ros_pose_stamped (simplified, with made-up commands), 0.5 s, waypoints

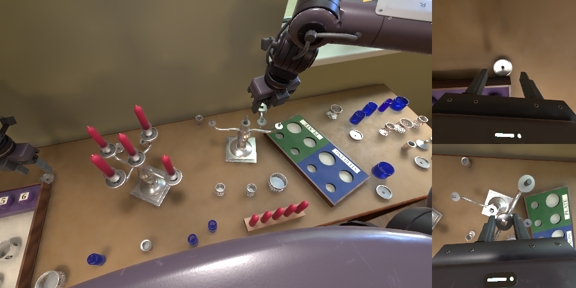R 495 -240 1015, 26 3 -97, 15 -99 0, 32. L 548 481 846, 0 0 -100, -15 -99 0, 63. Base. Camera 126 -16 1439, 54 -13 -83, -24 -97 0
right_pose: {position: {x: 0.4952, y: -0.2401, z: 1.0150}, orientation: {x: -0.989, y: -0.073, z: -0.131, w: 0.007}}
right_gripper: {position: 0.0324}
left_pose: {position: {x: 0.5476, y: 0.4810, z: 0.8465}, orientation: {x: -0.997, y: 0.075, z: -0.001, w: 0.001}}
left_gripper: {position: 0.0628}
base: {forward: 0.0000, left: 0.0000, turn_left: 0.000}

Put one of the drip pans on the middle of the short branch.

right_pose: {position: {x: 0.4901, y: -0.2111, z: 1.0212}, orientation: {x: -0.982, y: -0.135, z: -0.130, w: 0.018}}
right_gripper: {position: 0.0245}
left_pose: {position: {x: 0.5475, y: 0.4810, z: 0.8468}, orientation: {x: -0.997, y: 0.075, z: -0.001, w: 0.000}}
base: {forward: 0.0000, left: -0.0002, turn_left: 0.000}
